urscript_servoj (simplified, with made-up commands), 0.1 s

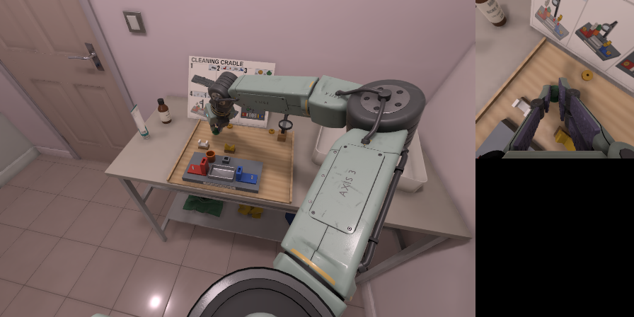R joints 27 109 -103 99 -91 49 37, 806 265 72, 39 32 -87, 64 -77 0, 13. Torso joints 547. Camera 232 21 569, 65 18 -74, 26 -96 0
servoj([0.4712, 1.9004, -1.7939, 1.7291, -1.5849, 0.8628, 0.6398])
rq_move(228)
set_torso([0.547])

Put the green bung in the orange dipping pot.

servoj([0.5527, 1.9017, -1.6856, 1.8548, -1.6067, 0.9413, 0.6793])
rq_move(238)
